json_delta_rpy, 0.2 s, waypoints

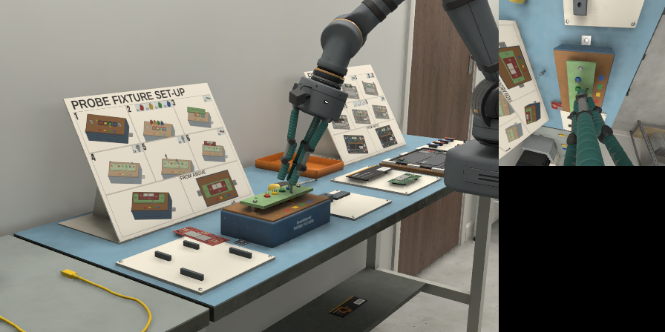R 383 405 109, 24 25 -94, -67 -66 -34, 15. Base. Camera -336 1474 429, 59 -77 -23, -79 -61 1

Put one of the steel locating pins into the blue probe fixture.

{"arm": {"position": {"x": 0.0, "y": 0.0, "z": -4.0}, "grip": 0.09}}
